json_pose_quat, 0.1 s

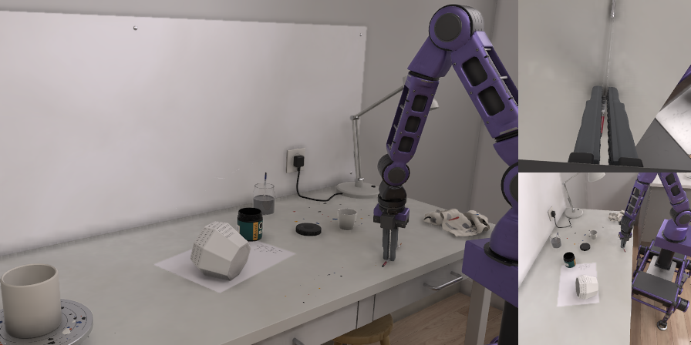R 147 -301 763, -13 -12 -98, -68 73 0, 6. Camera 881 803 1312, -31 -92 -25, -95 31 2
{"arm": {"position": [0.147, -0.301, 0.763], "rotation": [0.081, 0.363, -0.928, 0.033], "gripper": 0.006}}

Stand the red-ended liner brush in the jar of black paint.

{"arm": {"position": [0.147, -0.301, 0.779], "rotation": [0.081, 0.363, -0.928, 0.034], "gripper": 0.003}}
